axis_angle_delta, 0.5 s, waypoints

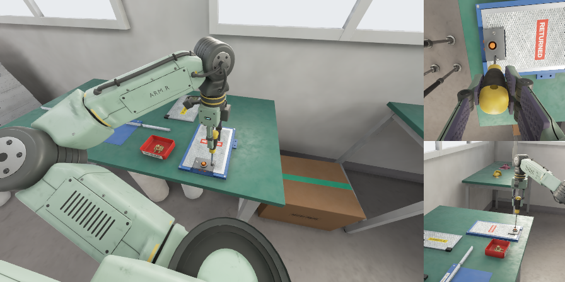R 555 92 185, 0 1 -100, 100 -9 0, 31. Base. Head 13 47. Camera 234 18 529, 67 16 -73, 23 -97 0

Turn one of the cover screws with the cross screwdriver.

position: -0.1 0.6 0.0; rotation: 0.00 0.01 -1.00 64.7; gripper: 2.2
base: 0.0 0.0 0.0
